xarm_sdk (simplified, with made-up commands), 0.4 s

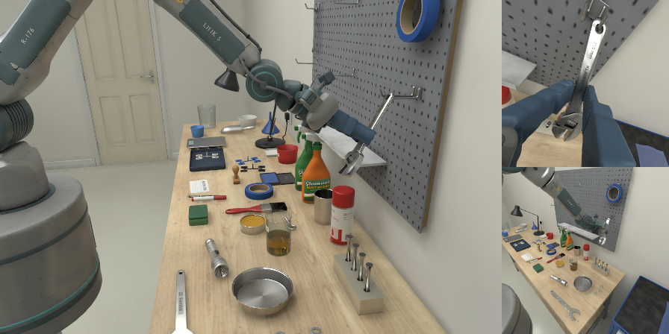R 527 -605 409, 53 -68 -50, -70 -69 20, 20. Camera -217 -880 644, 73 58 -37, 61 -79 -3
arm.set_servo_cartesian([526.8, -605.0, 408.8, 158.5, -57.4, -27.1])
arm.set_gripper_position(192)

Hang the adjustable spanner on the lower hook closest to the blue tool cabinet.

arm.set_servo_cartesian([552.9, -614.8, 395.8, 159.0, -72.6, -34.0])
arm.set_gripper_position(0)
